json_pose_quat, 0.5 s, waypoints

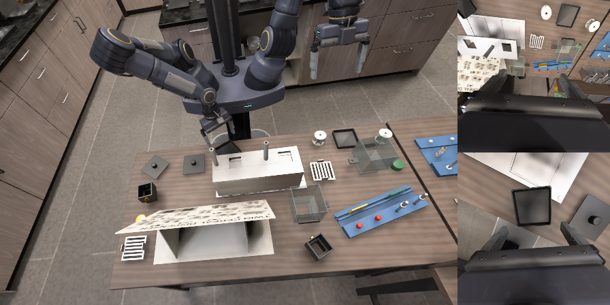R 299 -71 72, 18 11 -98, 51 -86 0, 110. L 376 301 401, 34 0 -94, 0 100 0, 110. Base. Camera 896 22 832, -56 -7 -83, 6 99 -13
{"right": {"position": [0.299, -0.071, 0.072], "rotation": [0.027, -0.960, -0.260, -0.102], "gripper": 0.110}, "left": {"position": [0.376, 0.301, 0.401], "rotation": [0.174, 0.000, 0.985, 0.000], "gripper": 0.110}, "base": [0.000, 0.000, 0.000]}

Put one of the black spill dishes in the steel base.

{"right": {"position": [0.311, -0.065, 0.018], "rotation": [0.028, -0.960, -0.260, -0.102]}, "left": {"position": [0.377, 0.300, 0.401], "rotation": [0.174, 0.000, 0.985, 0.001]}}
